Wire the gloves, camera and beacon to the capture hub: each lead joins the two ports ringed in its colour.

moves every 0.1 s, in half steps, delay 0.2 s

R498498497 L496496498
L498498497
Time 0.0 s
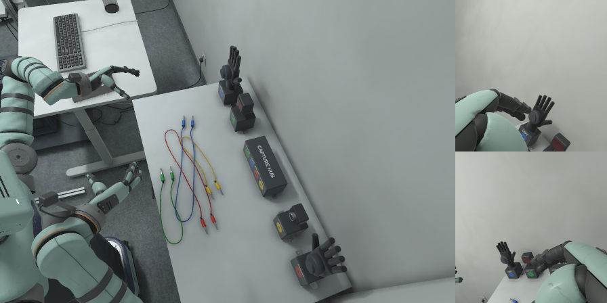C560 R450656322469542586595505532080t513490603i518589604m503590605e475687234 L445669400593536489488498401080t513510603i518411604m503411605e350685422

L500502496498502501500
R499496498 L502506492495506503500
L505510485491510505500e503502501
L506518478489512509500e503500501
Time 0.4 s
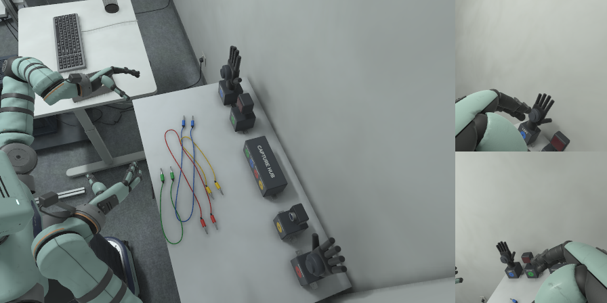C560 R450656322469542586595505532080t513490603i518589604m503590605e475687234 L446670399592536486486496401080t513510603i518411604m503411605e350686423

L506522471483516510500e504504502
L507526465478520510500e504506502
L508528458475524512500e504506502
L506528450469526514500e508506502
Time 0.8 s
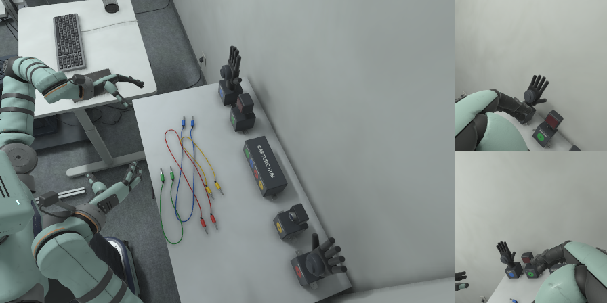C560 R450656322469542586595505532080t513490603i518589604m503590605e475687234 L448676392587540470475483405080t513510603i518411604m503411605e350686423

L501524443461528513500e505506501
L497520437457530514500e504506502
L494514431450530513500e504506502
L493502430442530511500e504508502
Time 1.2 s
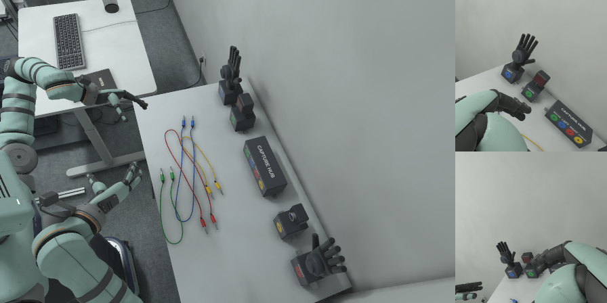C560 R450656322469542586595505532080t513490603i518589604m503590605e475687234 L448682379573536442460454421080t513510603i518411604m503410605e351687423

L491490429436528510500e508510502
L489474434430526511500e508508502
L489458442423522511500e506510503
L493444453417516512500e505510504
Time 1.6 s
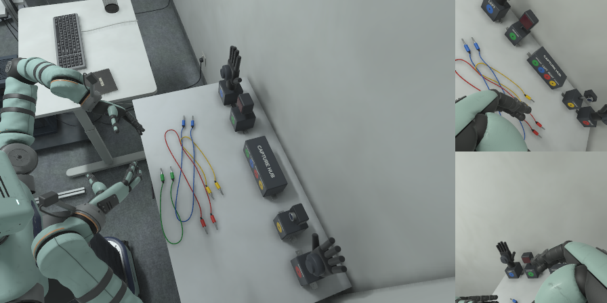C560 R450656322469542586595505532080t513490603i518589604m503590605e475687234 L446680363556507417453421461080t513510603i518411604m503410605e351688423

L499432470412510512500e508508502
L505422492407504515500e506512503
L514420515403500517500e506512503
L525426539402492518500e506512503
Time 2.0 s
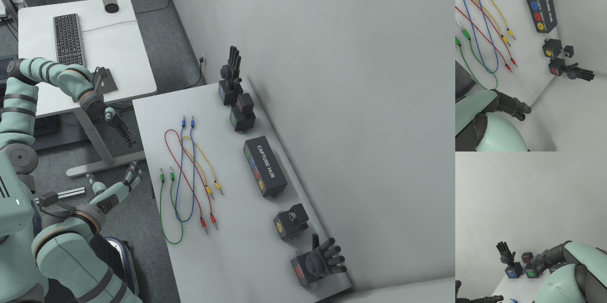C560 R450656322469542586595505532080t513490603i518589604m503590605e475687234 L446664357552458425462411524080t513510603i518411604m503410605e352689423

L536436560400486524500e505512504
L542452580402482530500e505512504
L549476594405478535500e506512503
L551502602405476540500e506514503
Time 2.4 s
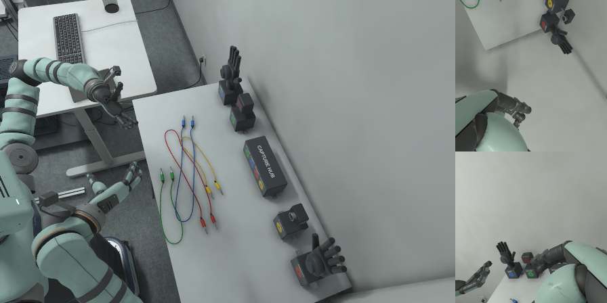C560 R450656322469542586595505532080t513490603i518589604m503590605e475687234 L454649372568431476471444578080t513510603i518411604m503410605e352690424

L549530603408474545500
L545554599414474551500
L536574588418474553500e506510503
L525592574421476556500e509516504
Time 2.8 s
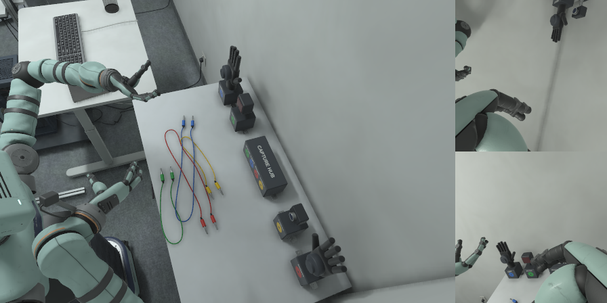C560 R450656322469542586595505532080t513490603i518589604m503590605e476687235 L467657396587462531465495594080t513510603i518411604m503410605e353692424

L514604555427482557500e508512502
L502608536432484558500e504510502
L493608523440486559500e505506501
L481612516453490558500e504512502
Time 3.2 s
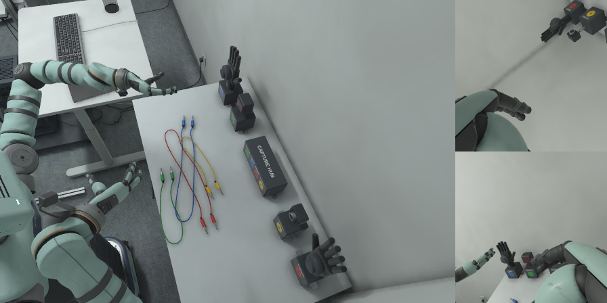C560 R450656322469542586595505532080t513490603i518589604m503590605e475687234 L471681411584525549446526580080t513510603i518411604m503410605e353694425

L470612513467496559500e508514502
L463602508475502556500e506518503
L459590497478508550500
L456578489480510544500
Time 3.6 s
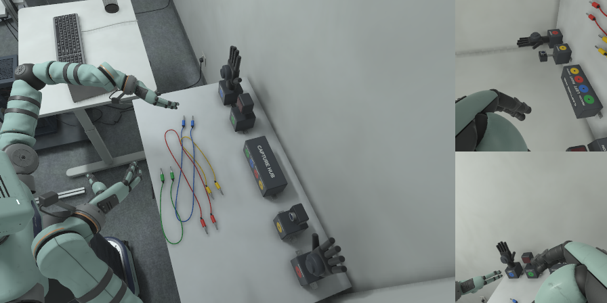C560 R450656322469542586595505532080t513490603i518589604m503590605e475687234 L464708414560570539432520571080t513510603i518411604m503410605e353696425

L456562484481512539500
L459548482483514533500
L465536484486514527500
L470526485487512522500
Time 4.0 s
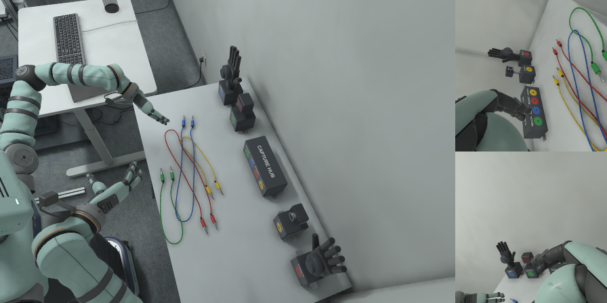C560 R450656322469542586595505532080t513490603i518589604m503590605e475687234 L454724411539589522435510575080t513510603i518411604m503410605e352697425

L476518486489510516500
L481510488492508510500
L486504492494504506500
L492500495498502504500
